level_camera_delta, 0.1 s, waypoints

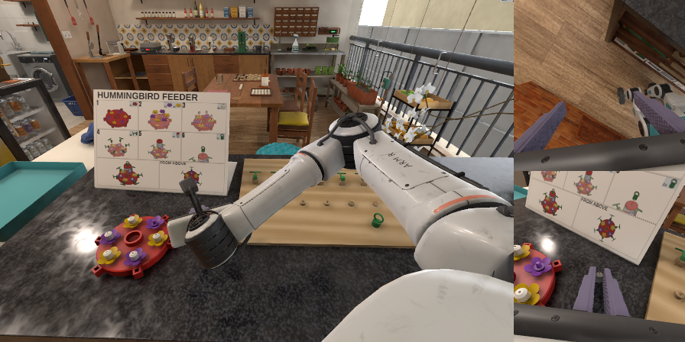R -151 410 413, -32 54 78, 92 0 39, 14. L -494 160 -136, 0 100 0, 76 0 65, 128. Base. Head -40 34. Camera 438, 0 56 83, 100 0 0

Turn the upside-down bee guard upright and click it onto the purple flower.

R500506500500500500486 L500500500 B500500500 E500500
